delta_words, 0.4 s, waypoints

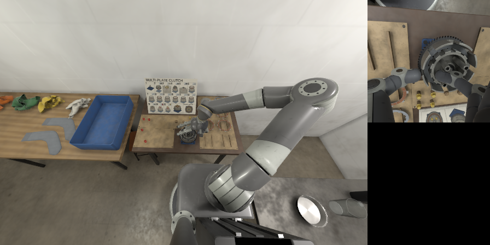R 81 792 426, -16 99 0, -99 -16 3, 26, tips 0 -27 158, 30 123 158, 0 23 160, -30 123 158. Camera 873, 0 84 55, 100 0 0

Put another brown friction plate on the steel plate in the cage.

R right 4 up 35 away 1 cw 3 close 2t500502500i500501499m500501500r500502498
